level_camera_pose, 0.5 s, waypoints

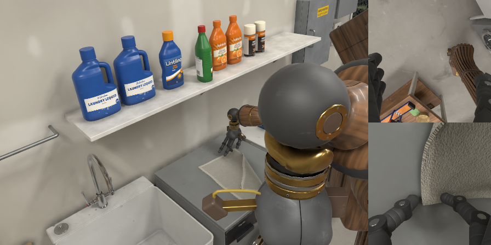R 204 1108 1575, 0 100 0, -80 0 -59, 30, tips 0 -25 145, 23 101 131, 0 23 147, -23 103 129. L 93 368 248, 0 100 0, 10 0 99, 126, tips 0 76 145, 23 -74 147, 0 -74 147, -23 -74 147. Camera 1129, -5 50 87, 100 10 0
R551777644500600500420500441030t500500500i500500500m500500500r500500500 L523592312500600500510500599126t500500500i500500500m500500500r500500500

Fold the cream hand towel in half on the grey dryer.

R551778644500600500420500441031t500499500i500502498m500501500
